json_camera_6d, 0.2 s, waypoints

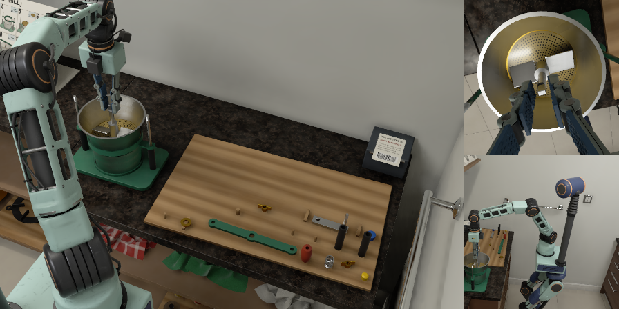R -322 -135 1497, -3 72 70, 94 27 -23, 21. Base. Camera 2013, 2 -71 -71
{"arm": {"position": [-0.322, -0.135, 1.497], "rotation": [0.348, -0.646, 0.679, 0.937, 0.266, -0.227], "gripper": 0.021}, "base": [0.000, 0.000, 0.000]}

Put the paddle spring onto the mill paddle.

{"arm": {"position": [-0.322, -0.135, 1.497], "rotation": [0.348, -0.649, 0.676, 0.937, 0.266, -0.227], "gripper": 0.021}, "base": [0.000, 0.000, 0.000]}
